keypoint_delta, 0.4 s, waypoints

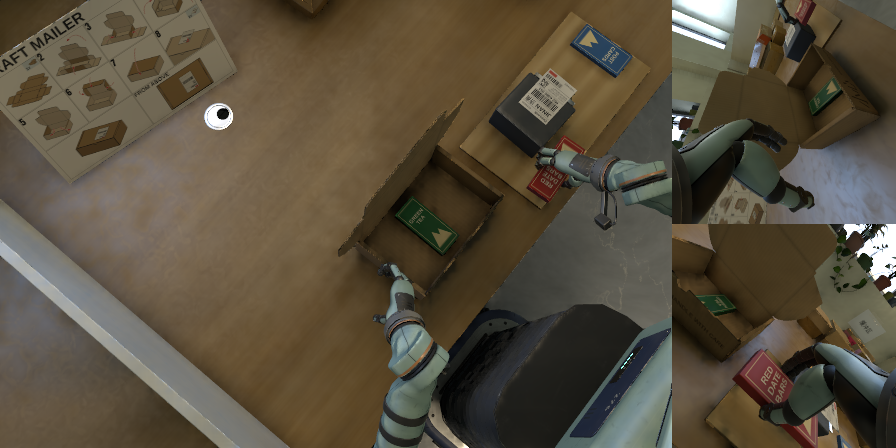R 419 1304 383, -8 99 7, -77 -11 63, 44, tips 13 11 105, 17 67 105, 3 68 106. L 87 1245 143, -41 90 13, -20 5 -98, 66, tips 12 -1 105, 18 -79 105, 3 -79 105. Base. Camera 1422, 0 98 21, 100 0 0

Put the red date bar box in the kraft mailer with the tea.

R408488485489498508512502489t501524495i500484497m500491498 L499500500500500496502500505t500500500i500500500m500500500 B500500500
